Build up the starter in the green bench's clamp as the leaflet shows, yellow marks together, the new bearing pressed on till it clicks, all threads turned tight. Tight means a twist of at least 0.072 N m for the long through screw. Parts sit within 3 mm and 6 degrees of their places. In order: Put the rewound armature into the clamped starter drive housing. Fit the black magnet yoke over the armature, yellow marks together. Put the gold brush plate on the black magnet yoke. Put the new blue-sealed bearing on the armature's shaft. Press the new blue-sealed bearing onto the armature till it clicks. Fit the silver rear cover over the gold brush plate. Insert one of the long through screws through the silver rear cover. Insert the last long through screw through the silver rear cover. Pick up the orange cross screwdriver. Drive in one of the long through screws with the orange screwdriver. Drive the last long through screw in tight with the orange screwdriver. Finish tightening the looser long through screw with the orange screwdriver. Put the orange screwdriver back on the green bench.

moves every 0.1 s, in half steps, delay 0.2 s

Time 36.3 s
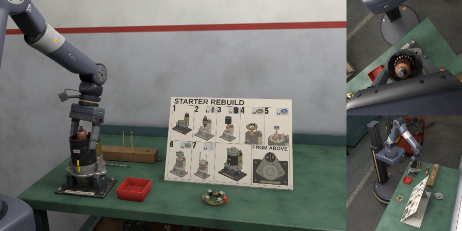C516 R423587472483595473415500553086e401477432

hold
hold
hold
R499474497
R501448498500502500497
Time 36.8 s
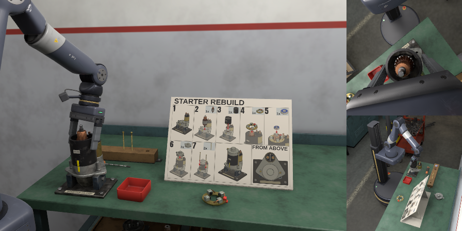C516 R423587472483595473415500553094e401477432

R510426498502514496500
R523416494502532492500
R551424488503550486500
R578450483502564483500
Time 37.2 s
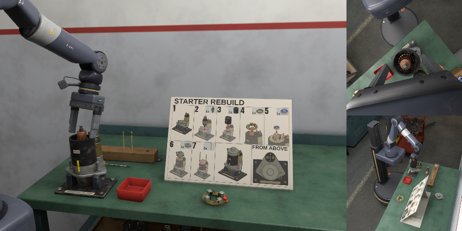C516 R426573472483596476423502563091e397473424

R592470482503572481500
R589490480505572482500
R586500481505574485500
R585506483505574485500
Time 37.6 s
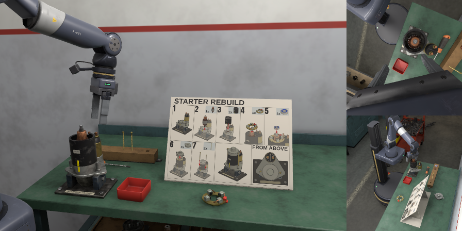C516 R442565468485598486458507591091e399472420

R582510483505574487500
R575512484506572488500
R573516485508574488500
R574516486508574488500
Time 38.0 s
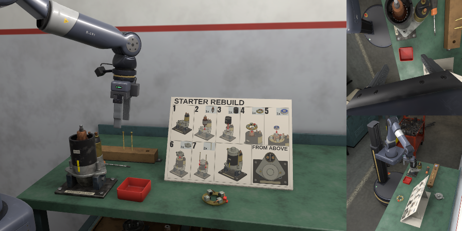C516 R462567464491600498521504598091e407474418

R572518487509572491500
R571520484509576491500
R568522485510574494500
R567522487513572493500
